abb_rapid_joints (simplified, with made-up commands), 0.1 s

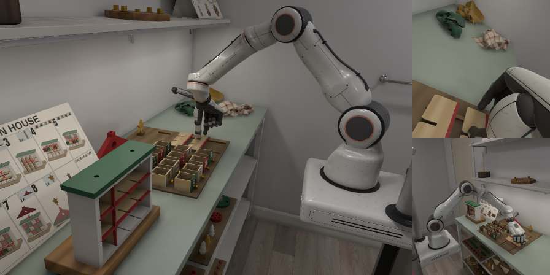R joints 18 41 91 -65 59 98, 643 -320 899, 5 -1 -100, -14 -99 0, 23, tips 21 36 177, 22 97 178, 9 62 105, -14 57 94, -30 55 84. Torso joints 568. Base. Camera 232 948 1427, 27 -88 -38, -94 -32 7
MoveAbsJ [17.9,40.8,90.6,-65.2,59.0,98.5], v10, fine, tool0;
g_MoveTo 22.7;
Set_thumb [21.2,35.7,176.6];
Set_index [21.7,97.5,177.7];
Set_middle [9.0,61.9,105.2];
Set_ring [-14.4,57.1,94.2];
Set_little [-30.1,55.4,84.2];
Set_torso [568.4];
Set_base [0.0,0.0,0.0];

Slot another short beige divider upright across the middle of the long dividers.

MoveAbsJ [17.9,41.2,90.5,-65.3,58.7,98.9], v20, fine, tool0;
g_MoveTo 23.0;
Set_thumb [21.3,35.7,176.6];
Set_index [21.5,97.0,177.6];
Set_middle [8.9,62.1,105.5];
Set_ring [-14.6,57.1,93.3];
Set_little [-29.5,55.6,84.3];
